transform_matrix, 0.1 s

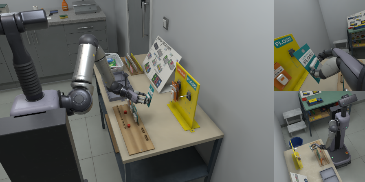R 231 -505 1018, 5 -93 -35, -100 -5 0, 35, tips 12 16 104, 19 63 105, 5 63 105, -8 36 47. Base. Camera -706 -210 1744, 80 -20 -57, -26 -97 -1
matrix: 0.016 -0.999 0.046 0.231 -0.354 -0.049 -0.934 -0.505 0.935 -0.001 -0.354 1.018; gripper: 0.035; thumb: 0.012 0.016 0.104; index: 0.019 0.063 0.105; middle: 0.005 0.063 0.105; ring: -0.008 0.036 0.047
base: 0.000 0.000 0.000

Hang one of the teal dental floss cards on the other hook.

matrix: 0.018 -0.999 0.047 0.186 -0.358 -0.050 -0.932 -0.553 0.934 0.000 -0.358 1.012; gripper: 0.020; thumb: 0.014 0.030 0.102; index: 0.019 0.057 0.104; middle: 0.005 0.056 0.104
